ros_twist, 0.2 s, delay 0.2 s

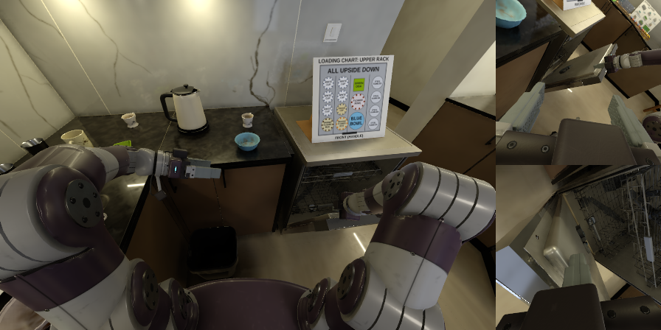R 405 -374 751, 45 -7 -89, 88 -14 46, 0. L 395 115 998, 30 -86 -42, -79 -47 40, 94. Base. Head 0 43. Camera 25 -1 1359, 73 0 -68, 0 -100 0

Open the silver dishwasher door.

right_twist: {linear: {x: -0.192, y: -0.025, z: -0.097}, angular: {x: 0.04, y: 0.03, z: -0.19}}
right_gripper: {position: 0.000}
left_twist: {linear: {x: 0.000, y: 0.000, z: 0.000}, angular: {x: 0.00, y: 0.00, z: 0.00}}
left_gripper: {position: 0.094}
cmd_vel: {linear: {x: 0.000, y: 0.000}, angular: {z: 0.00}}
head: {pan: 0.00, tilt: 0.00}
